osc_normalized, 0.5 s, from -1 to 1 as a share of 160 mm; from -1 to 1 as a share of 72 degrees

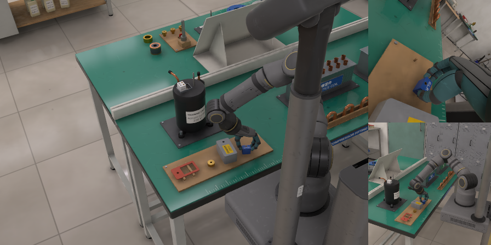R 392 -35 26, 0 1 -100, -39 -92 0, 26, tips 13 20 104, 20 58 105, 5 59 105. Base. Camera -506 585 1099, 69 -30 -66, -45 -89 -7

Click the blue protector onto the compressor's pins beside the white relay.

[0.003, 0.002, 0.033, 0.000, 0.000, 0.003, 0.74, 0.000, 0.000, 0.000, 0.001, -0.009, -0.001, 0.000, -0.009, -0.003, 0.000, 0.000, 0.000]
